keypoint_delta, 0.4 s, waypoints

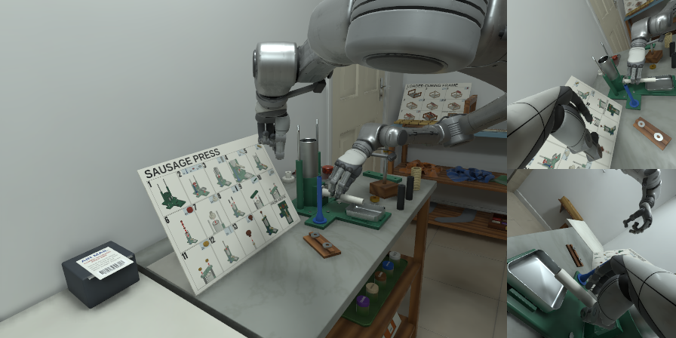R 244 395 963, -41 91 -4, -60 -31 -74, 34, tips 14 25 134, 26 75 136, 6 75 135, -11 44 67. L 44 201 736, 0 100 0, 10 0 -100, 11, tips 17 -31 122, 18 -70 123, 7 -47 80, -11 -43 71. Base. Camera 1202, -2 30 96, 100 7 0

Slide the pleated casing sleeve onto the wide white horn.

R501488503499499495505501501t500501500i500501500m500500500r500500504 L501500500499500505499500496t500500500i500500500m500500500r500500500 B500499500
